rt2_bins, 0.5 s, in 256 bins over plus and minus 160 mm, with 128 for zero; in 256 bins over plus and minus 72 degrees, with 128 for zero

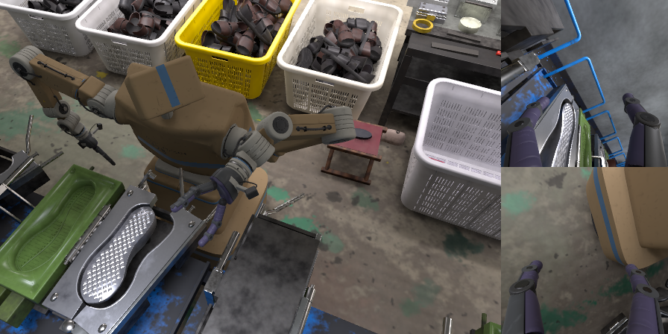R 81 -437 362, -12 30 -95, 35 91 24, 126, tips 0 -74 146, 0 74 147. L 500 305 971, 97 -23 -10, 2 -33 94, 116, tips 0 69 148, 0 -64 147. Camera 816 570 1694, -56 -23 -80, -39 92 0

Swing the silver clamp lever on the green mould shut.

0 128 128 128 128 128 128 0 128 128 128 128 128 128 117 102 167 128 128 128 0 128 131 127 128 126 127
